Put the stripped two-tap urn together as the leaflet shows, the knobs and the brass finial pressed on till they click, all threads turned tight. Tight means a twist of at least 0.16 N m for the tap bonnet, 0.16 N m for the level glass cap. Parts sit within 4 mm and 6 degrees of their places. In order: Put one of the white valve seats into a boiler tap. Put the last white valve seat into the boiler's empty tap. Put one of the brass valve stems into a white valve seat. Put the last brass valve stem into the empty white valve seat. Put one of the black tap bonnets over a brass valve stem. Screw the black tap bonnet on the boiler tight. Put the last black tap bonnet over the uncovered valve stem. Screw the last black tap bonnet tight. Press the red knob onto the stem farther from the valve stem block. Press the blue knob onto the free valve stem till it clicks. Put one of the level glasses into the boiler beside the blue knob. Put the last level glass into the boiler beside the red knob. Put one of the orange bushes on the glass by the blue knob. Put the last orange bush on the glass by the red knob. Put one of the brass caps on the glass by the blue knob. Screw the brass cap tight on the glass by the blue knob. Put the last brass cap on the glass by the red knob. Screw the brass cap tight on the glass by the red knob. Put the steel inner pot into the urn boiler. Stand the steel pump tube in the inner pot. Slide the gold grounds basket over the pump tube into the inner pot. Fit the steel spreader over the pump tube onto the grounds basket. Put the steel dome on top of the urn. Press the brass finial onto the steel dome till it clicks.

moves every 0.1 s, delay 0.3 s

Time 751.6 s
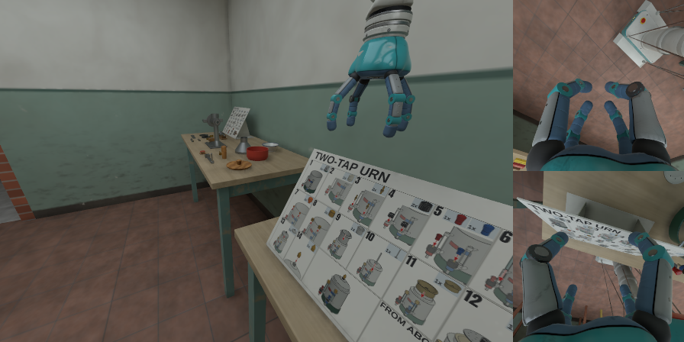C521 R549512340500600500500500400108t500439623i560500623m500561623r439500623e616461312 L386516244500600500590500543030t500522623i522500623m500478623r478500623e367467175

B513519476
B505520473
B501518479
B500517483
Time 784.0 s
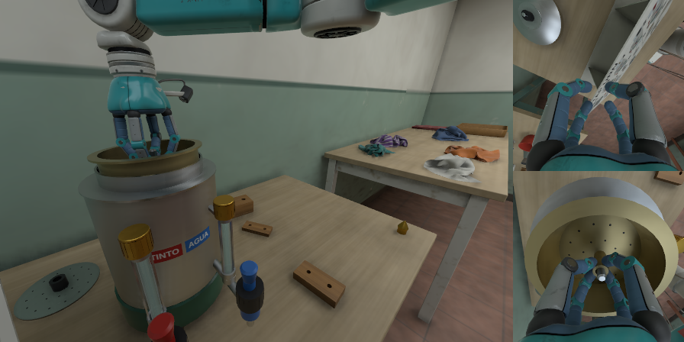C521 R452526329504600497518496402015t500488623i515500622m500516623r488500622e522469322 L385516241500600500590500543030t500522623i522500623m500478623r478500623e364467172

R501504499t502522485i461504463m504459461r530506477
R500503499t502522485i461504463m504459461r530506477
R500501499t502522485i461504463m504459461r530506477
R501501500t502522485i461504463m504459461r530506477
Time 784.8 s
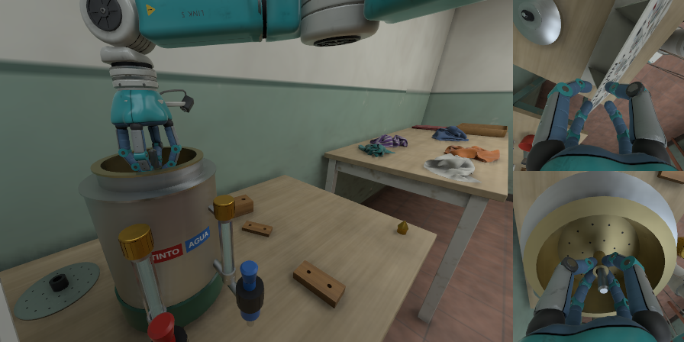C521 R452530329503600497518497402015t500488623i516500622m500516623r488500622e522472322 L385516241500600500590500543030t500522623i522500623m500478623r478500623e364467172

Rt502522486i461505463m504459461r530506478
Rt502522486i461505463m504459461r530506478
Rt502522486i461505463m504459461r530506478
Rt502522486i461505463m504459461r529506478
Rt501515492i470502479m502469478r521502488
Rt500504498i492501496m501491496r505501497
Rt500499500i501500500m500501500r499500500
Rt500498500i502500500m500502500r498500500
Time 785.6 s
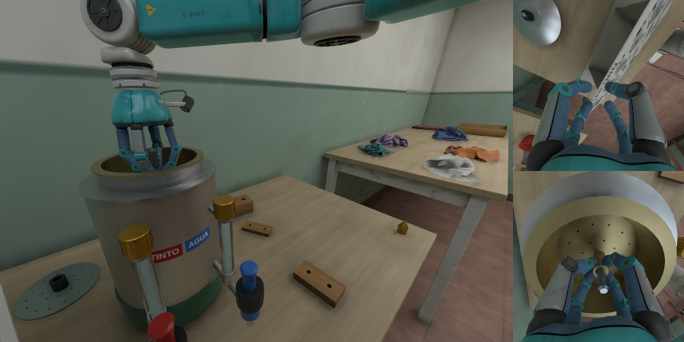C521 R452530329504600497518496402015t500488623i516500623m500516623r488500623e522472322 L385516241500600500590500543030t500522623i522500623m500478623r478500623e364467172

Rt500497500i502500500m500502500r497500500
Rt500494499i504500499m500504499r495500499
Rt500491500i507500500m500507499r492500500
Rt500493500i505500500m500504499
Ri501500500m500501500
Rt500499500i499500500
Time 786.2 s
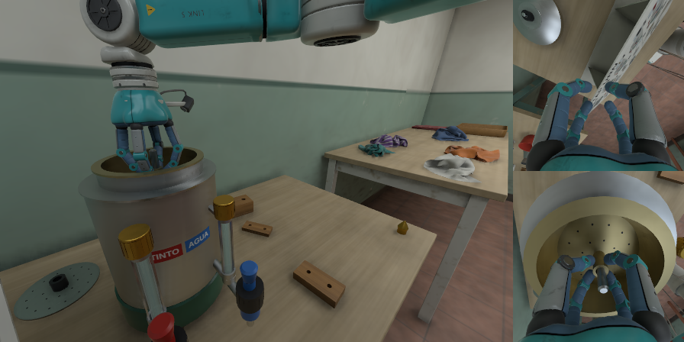C521 R452530329504600497518496402025t500482623i520500623m500521623r483500622e522472322 L385516241500600500590500543030t500522623i522500623m500478623r478500623e364467172

Ri499500500
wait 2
R500494499
R500488499
R500479500
R501471500
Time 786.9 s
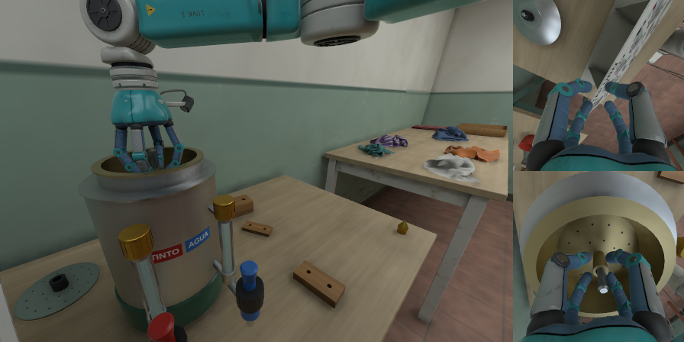C521 R452530329504600497518496402033t500477623i523500623m500523623r477500623e522472322 L385516241500600500590500543030t500522623i522500623m500478623r478500623e364467172

R502468499
R503469499500499500500
R511475499
R521481500500498500500
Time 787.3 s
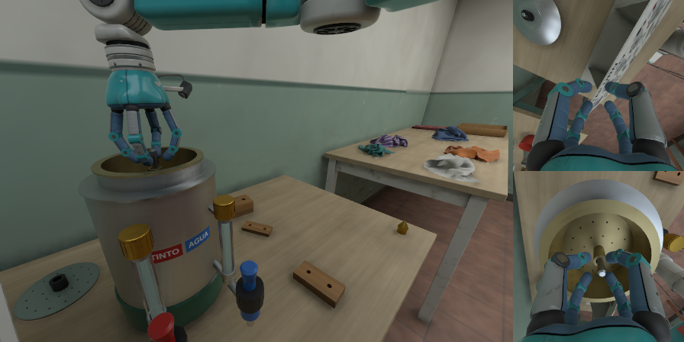C521 R452520329504600497518496402033t500477623i523500623m500523623r477500623e522466322 L385516241500600500590500543030t500522623i522500623m500478623r478500623e364467172

R532485500500496500500
R542487500500495500500
R552492501500493501500
R559496502500490501500
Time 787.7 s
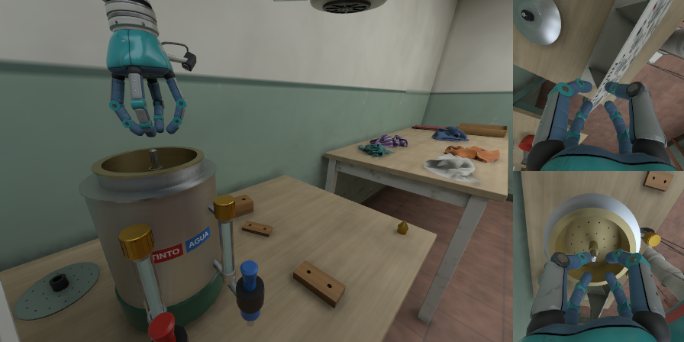C521 R457511329504600497520496402033t500477623i523500623m500523623r477500623e527462324 L385516241500600500590500543030t500522623i522500623m500478623r478500623e364467172

R563499502500487501500
R563502502500485501500
R562504503500485501500
R562506503500485501500
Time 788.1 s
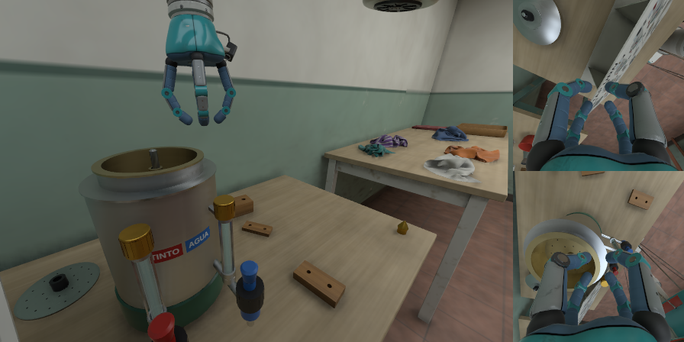C521 R479508330502600498530497405033t500477623i523500623m500523623r477500623e549459330 L385516241500600500590500543030t500522623i522500623m500478623r478500623e364467172

R561507503500487501500
R557508503500490500500
R549508503500493500500
R542507503500495500500
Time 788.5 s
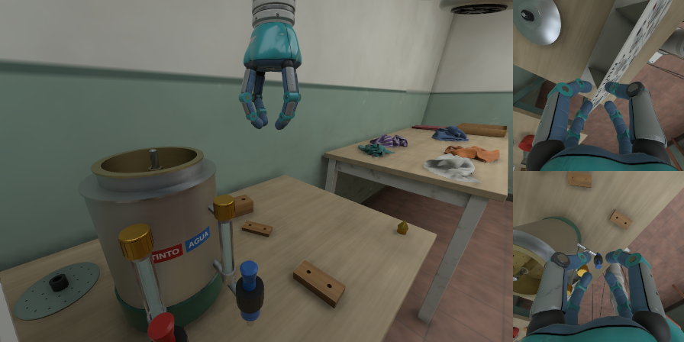C521 R510510332501600499553499415033t500477623i523500623m500523623r477500623e585461327 L385516241500600500590500543030t500522623i522500623m500478623r478500623e364467172

R533506503500497500500
R526505502500498500500
R517503501
R511501500
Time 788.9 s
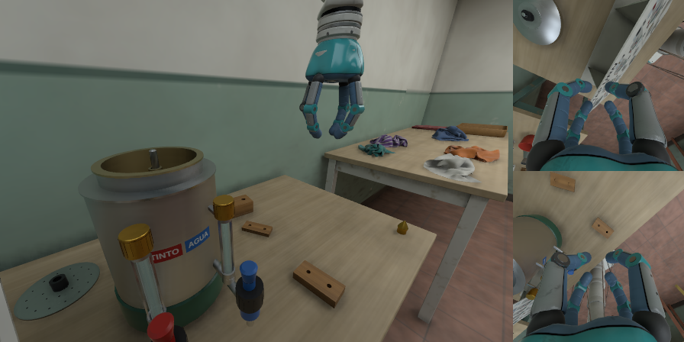C521 R529514333500600499561499421033t500477623i523500623m500523623r477500623e599460320 L385516241500600500590500543030t500522623i522500623m500478623r478500623e364467172

hold
hold
R500499500
hold
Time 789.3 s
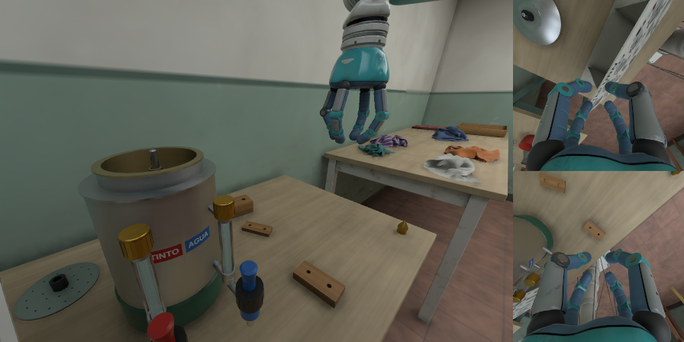C521 R537516334500600499563499422033t500477623i523500623m500523623r477500623e607459315 L384516241500600500590500543030t500522623i522500623m500478623r478500623e364467172

hold
B499500493
B497500482
B495500468
R502498498 L502498499 B493499456
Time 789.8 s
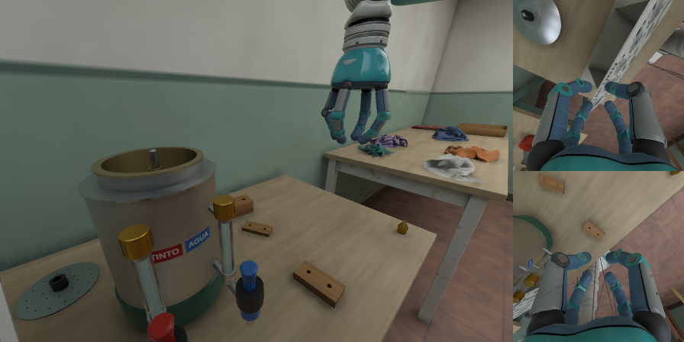C521 R537516334500600499563499422033t500477623i523500623m500523623r477500623e607459315 L385516241500600500590500543030t500522623i522500623m500478623r478500623e364467172

R502498499 B492498445
R501499500 B491497435
L500499501 B490496427
R501499499 B489494422
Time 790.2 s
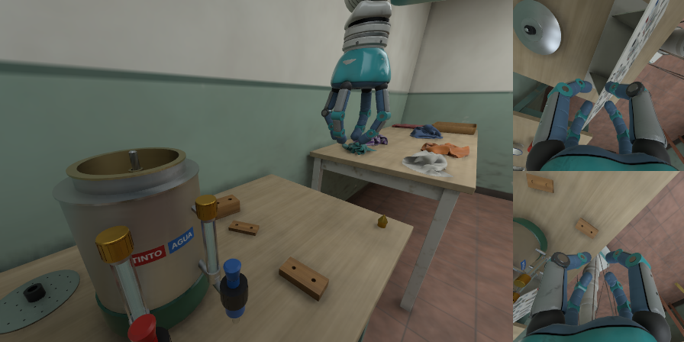C521 R544515334500600499560499420033t500477623i523500623m500523623r477500623e612459314 L388515246500600500592500540030t500522623i522500623m500478623r478500623e365466177

B489492417
B489490413
L501499501 B490489413
B491487416
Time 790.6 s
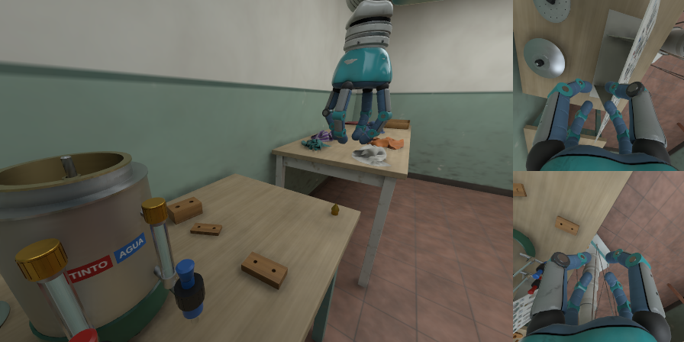C521 R545511336500600499560499420033t500477623i523500623m500523623r477500623e614455315 L389511248500600500592500540030t500522623i522500623m500478623r478500623e367462180

B493485422
L500499500 B495484434
B497482448
L499499499 B498481465
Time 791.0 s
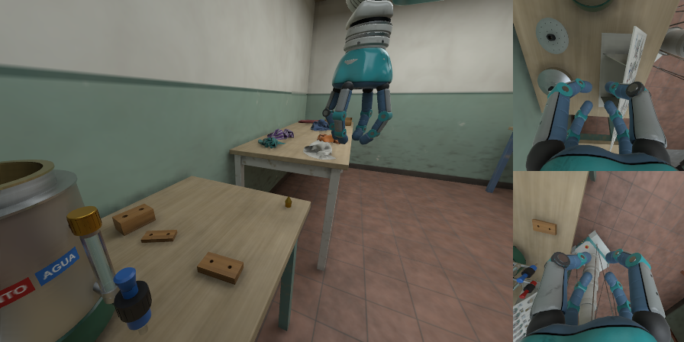C521 R547517332500600500560499420033t500477623i523500623m500523623r477500623e616460311 L391517245500600500592500540030t500522623i522500623m500478623r478500623e367468177

R499499500 L499499498
hold
R500498499
R500498499
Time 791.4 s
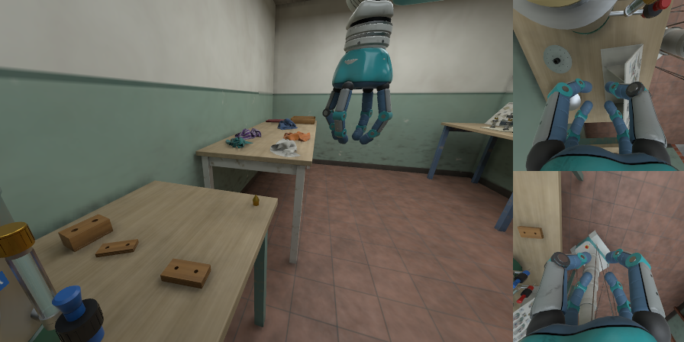C521 R542516334500600499563499422033t500477623i523500623m500523623r477500623e612459315 L389516242500600500590500543030t500522623i522500623m500478623r478500623e368467173

hold
R500499500
hold
L501499499
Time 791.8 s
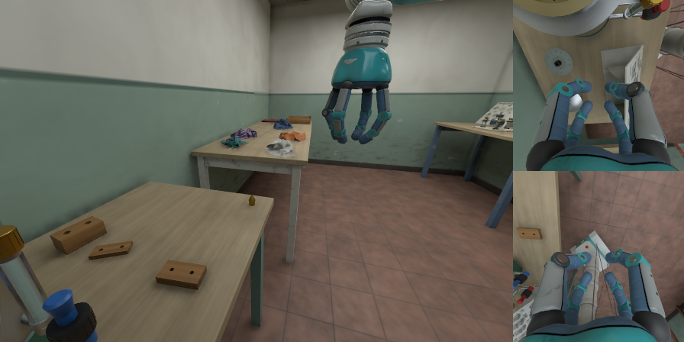C521 R541516334500600499563499422033t500477623i523500623m500523623r477500623e611459316 L389516241500600500590500543030t500522623i522500623m500478623r478500623e369467172

hold
hold
L496501499t500504500i504500500m500496500r496500500 B500500500
L491504499t500511500i512500500m500489500r489500500
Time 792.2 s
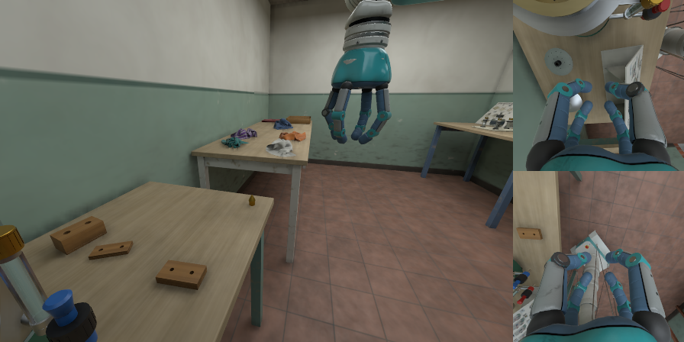C521 R541516334500600499563499422033t500477623i523500623m500523623r477500623e611459316 L389516241500600500590500543030t500522623i522500623m500478623r478500623e369467172

L485511499i511500500
L478521499t500507500
L471531500500499500500
L465539501
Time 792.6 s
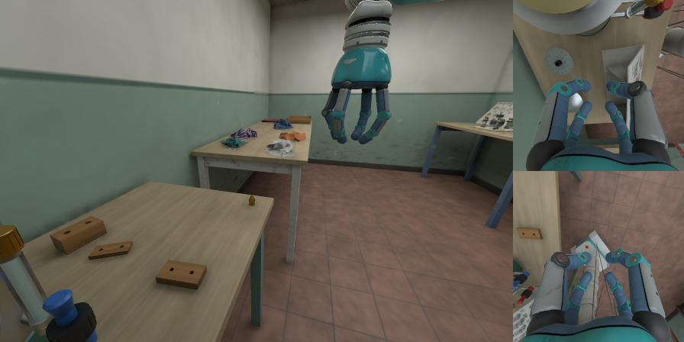C521 R542515337500600499562499422033t500477623i523500623m500523623r477500623e611458318 L386516244500600500590500543043t500529623i528500623m500472623r472500623e368467174

L462545502501499500500
L461548504501499500500
L461550506500499500500
L462551508500498501500
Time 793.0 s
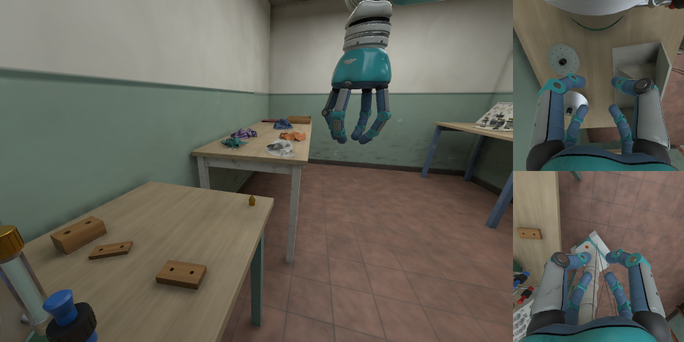C521 R542515337500600499562499422033t500477623i523500623m500523623r477500623e611458318 L374529245500600500590500543052t500533623i533500623m500468623r468500623e367471173

L464550509
L467548509501499501500
L472543510
L477538509
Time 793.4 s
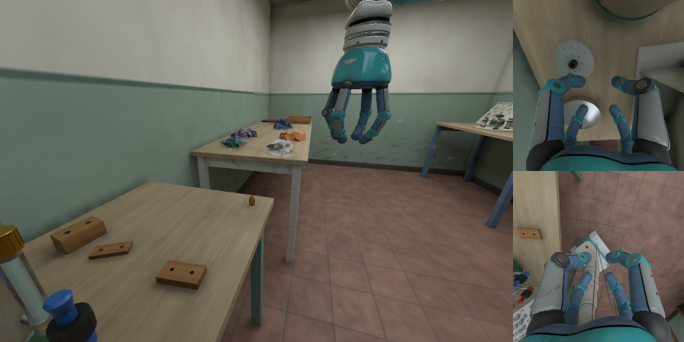C521 R541516335500600499563499422033t500477623i523500623m500523623r477500623e611459316 L355556244501600499589500546052t500533623i533500623m500467623r467500623e368486176

L483531508
L490524506
L495516503
L499509501
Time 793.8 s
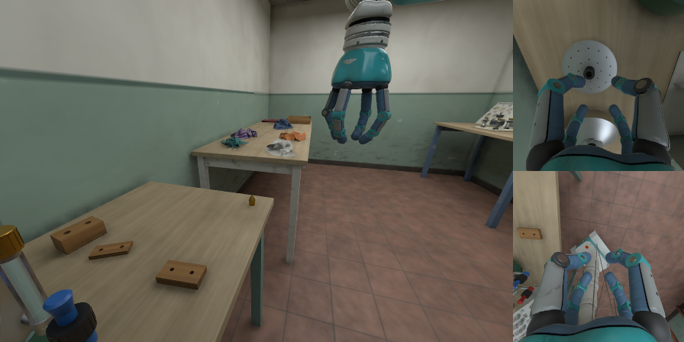C521 R541516334500600499563499422033t500477623i523500623m500523623r477500623e611459316 L344573247500600500588500547052t500533623i533500623m500467623r467500623e369496184

L500503500
L500500500500499500500
hold
hold
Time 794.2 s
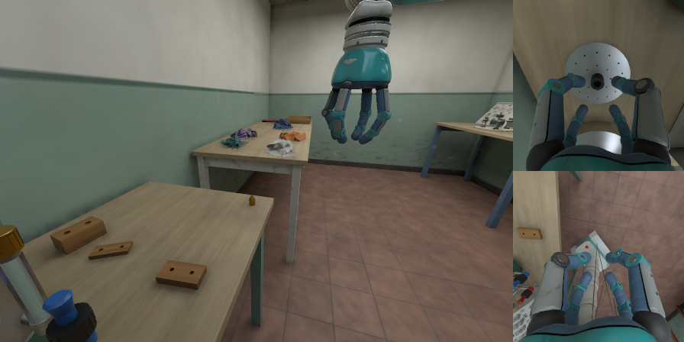C521 R541516334500600499563499422033t500477623i523500623m500523623r477500623e611459316 L341581248500600500588500547052t500533623i533500623m500467623r467500623e371501188

hold
L500502499t500495500i495500500m500504500r504500500
L500507499
L499513498t500495500i495500500m500504500r504500500
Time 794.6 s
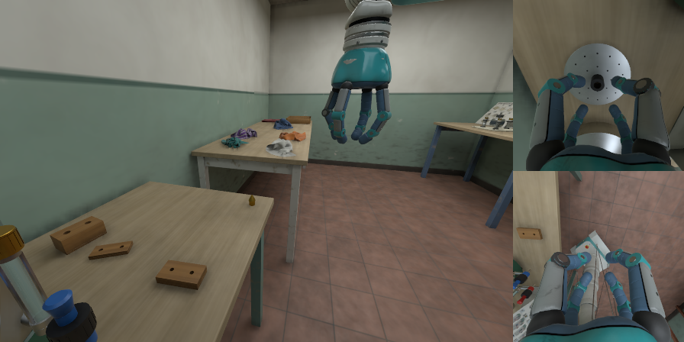C521 R541516334500600499563499422033t500477623i523500623m500523623r477500623e611459316 L341582249500600500588500548052t500533623i533500623m500467623r467500623e371501189

L499517498t500495500i495500500m500504500r504500500
L500518499501500501500t500495500i495500500m500504500r504500500
L500515499t500495500i495500500m500504500r504500500
L500510500t500495500i495500500m500504500r504500500
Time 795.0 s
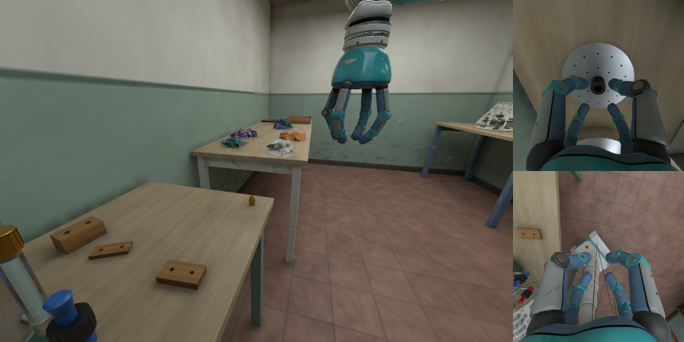C521 R541516334500600499563499422033t500477623i523500623m500523623r477500623e611459316 L340586248500600500588500548043t500528623i528500623m500471623r471500623e372503190

L500505499t500495500i495500500m500504500r504500500
Lt500495500i495500500m500504500r504500500
Lt500495500i495500500m500504501r504500501
L500499500t500494500i495500500m500504501r504500501
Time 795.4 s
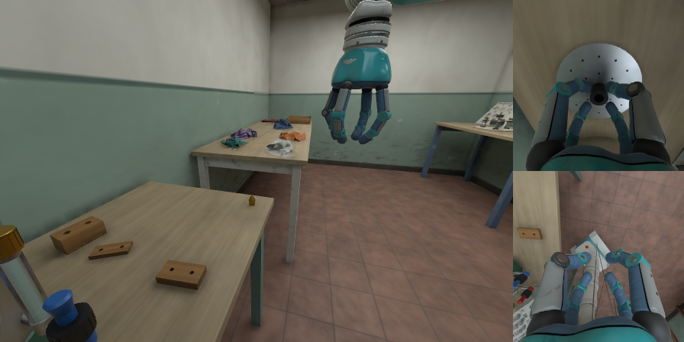C521 R541516334500600499563499422033t500477623i523500623m500523623r477500623e611459316 L340593248500600500588500547032t500521623i523500623m500476623r476500623e374507192

L500499500t500494500i494500500m500505500r505500500
Lt500500499i494500500m500506500r506500500
Lt500501499i500500499m500501499r504500499
Lt500486493i482500490m500518491r517500491
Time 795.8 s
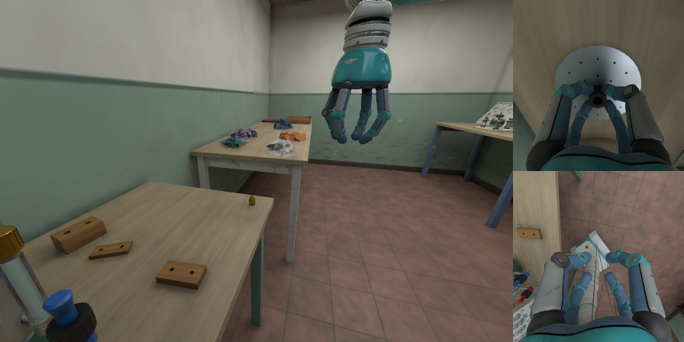C521 R541516334500600499563499422033t500477623i523500623m500523623r477500623e611459316 L340593248499600500588500547023t500516624i518500624m500479624r480500624e374507192

Lt500475485i468500477m500532478r531500478
Lt500473482i464500472m500536473r535500473
Lt500478486i470500478m500531479r529500480
Li470500479m500531480r529500481
L500494500
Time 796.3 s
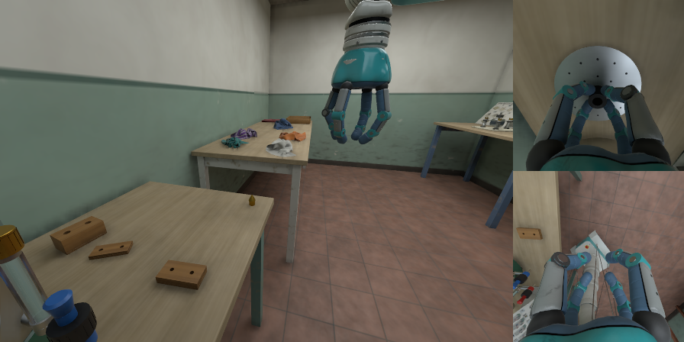C521 R541516334500600499563499422033t500477623i523500623m500523623r477500623e611459316 L340593248499600500588500547019t500514623i516500623m500481623r483500623e374507192

L500488500
L500478499
L501470499
L501459500t500476484i467500475m500534476r532500477
L502450501t500473482i464500471m500537472r535500473
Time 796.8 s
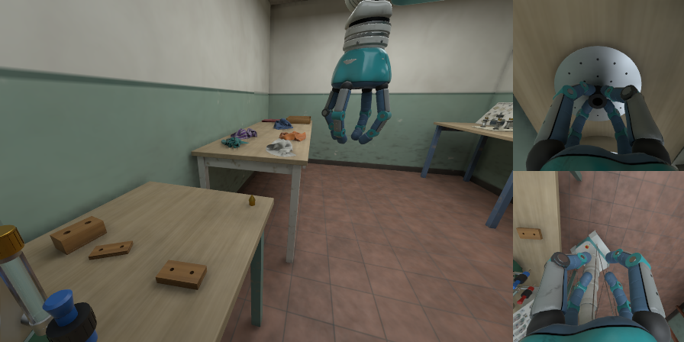C521 R541516334500600499563499422033t500477623i523500623m500523623r477500623e611459316 L340590248499600501588500547019t500514623i515500623m500482623r483500623e372505190

L504443503t500471479i462500467m500539468r538500469
L506440503499500499500
L507439505
L508440507500499499500
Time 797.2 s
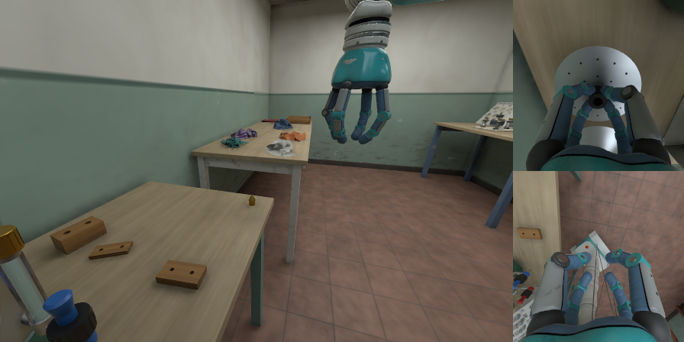C521 R541516334500600499563499422033t500477623i523500623m500523623r477500623e611459316 L341574249499600501588500548019t500513623i515500623m500482623r483500623e370497186

L511441510
L514442512499499500500
L517446513499499500500
L519449515
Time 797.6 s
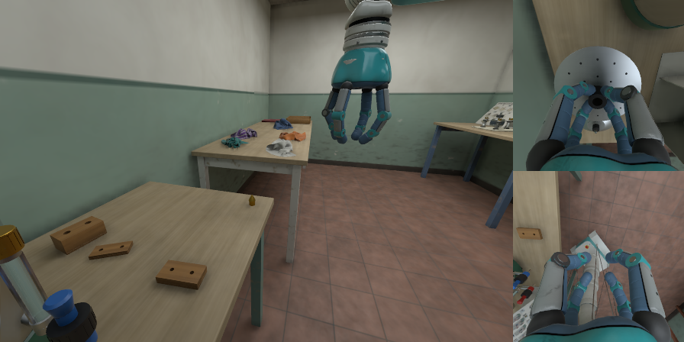C521 R541516334500600499563499422033t500477623i523500623m500523623r477500623e611459316 L344548251500600501588500548018t500513623i515500623m500482623r483500623e367484183

L523453518
L527456520500499500500
L530461522
L531469523
